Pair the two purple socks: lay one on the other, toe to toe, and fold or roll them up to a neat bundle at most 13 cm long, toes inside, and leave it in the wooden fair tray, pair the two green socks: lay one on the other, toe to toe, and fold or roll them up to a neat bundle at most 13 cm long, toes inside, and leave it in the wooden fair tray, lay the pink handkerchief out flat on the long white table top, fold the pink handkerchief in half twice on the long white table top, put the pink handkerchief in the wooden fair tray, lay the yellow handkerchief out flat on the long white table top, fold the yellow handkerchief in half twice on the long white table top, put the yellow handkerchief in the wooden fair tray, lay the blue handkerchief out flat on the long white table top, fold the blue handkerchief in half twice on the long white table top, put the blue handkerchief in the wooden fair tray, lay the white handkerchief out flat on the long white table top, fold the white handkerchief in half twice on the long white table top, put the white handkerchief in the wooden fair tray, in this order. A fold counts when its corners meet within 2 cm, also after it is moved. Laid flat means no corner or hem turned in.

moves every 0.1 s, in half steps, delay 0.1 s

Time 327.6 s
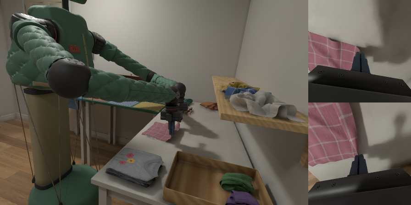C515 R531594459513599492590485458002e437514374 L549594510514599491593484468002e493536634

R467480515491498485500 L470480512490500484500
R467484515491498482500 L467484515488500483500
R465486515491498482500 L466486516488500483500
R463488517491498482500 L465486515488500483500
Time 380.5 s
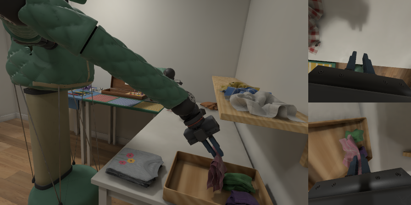C515 R563575376563574478570433476011e421471354 L538575558512598481466486407020e466525677

R486522502502500501500
R477518507
R471520507502500504500
R465524508502500504500
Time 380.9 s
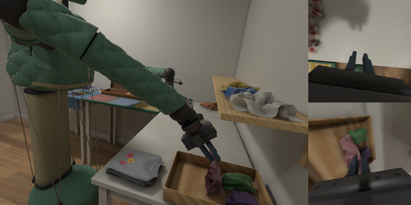C515 R559580377562575479571434476011e421473354 L537575558512598481466486407020e466525678

R460526511502500507500e497530495
R456528513502500507500e488540493 Le507506488
R456530513502500507500e489532494
R456538513504500508500e502522501
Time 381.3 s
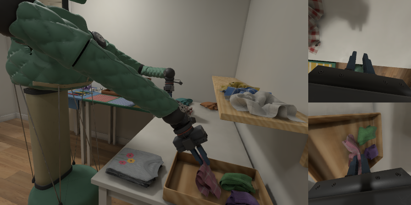C515 R551586380559578480574438475011e416478351 L537575558512598481466486407020e466524677

R457542515506500512500e512518507
R459542513504500514500e515512510
R463540511504500514500e517510511
R468534510504500514500e518508512
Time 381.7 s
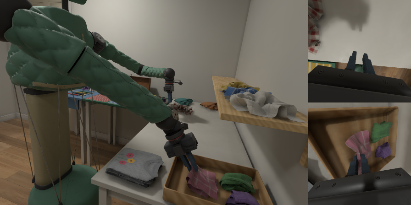C515 R543595382551584483580446473011e416479351 L538575558512598481466486407020e466524677

R472530509504500514500e518512512
R479520506504500514500e518512512
R483516505506500512500e517520511
R487510503504500508500e509516508
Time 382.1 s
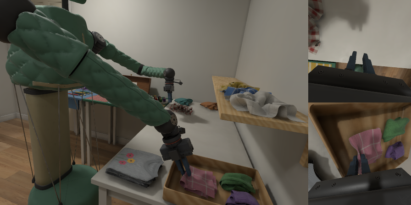C515 R539601384543589486584454472011e417481351 L538575558512598481466486407020e466525677

R493502499e508512506
hold
hold
hold
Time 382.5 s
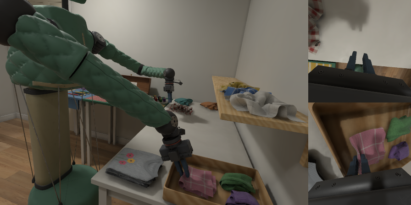C515 R538601384542590486585456471011e417482351 L537575558512598481466486407020e466524677

R498502499502500507500
R500506497504500514510
R500504497503500513500
R498500499501500506513
